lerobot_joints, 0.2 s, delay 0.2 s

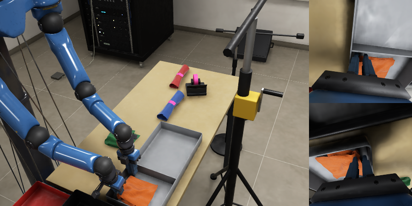R joints -2 30 61 16 -90 -87, 608 -140 39, -1 27 -96, -100 2 1, 15. L joints -24 34 55 -1 -81 -67, 607 -19 37, 12 -4 -99, 99 -1 12, 15. Torso joints 782. Base. Camera 1206 -812 1165, -40 69 -60, 89 46 -6
{"right_j1.pos": -1.7, "right_j2.pos": 29.7, "right_j3.pos": 60.7, "right_j4.pos": 15.8, "right_j5.pos": -90.4, "right_j6.pos": -87.2, "right_grip.pos": 16, "left_j1.pos": -24.4, "left_j2.pos": 33.7, "left_j3.pos": 54.7, "left_j4.pos": -0.8, "left_j5.pos": -81.1, "left_j6.pos": -66.5, "left_grip.pos": 16, "t1.pos": 782.5, "forward.pos": 0.0, "left.pos": 0.0, "turn_left.pos": 0.0}

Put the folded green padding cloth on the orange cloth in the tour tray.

{"right_j1.pos": -1.4, "right_j2.pos": 28.2, "right_j3.pos": 69.1, "right_j4.pos": 15.9, "right_j5.pos": -96.2, "right_j6.pos": -85.7, "right_grip.pos": 16, "left_j1.pos": -24.9, "left_j2.pos": 31.8, "left_j3.pos": 63.8, "left_j4.pos": -1.5, "left_j5.pos": -87.1, "left_j6.pos": -66.1, "left_grip.pos": 16, "t1.pos": 782.4, "forward.pos": 0.1, "left.pos": 0.0, "turn_left.pos": 0.0}
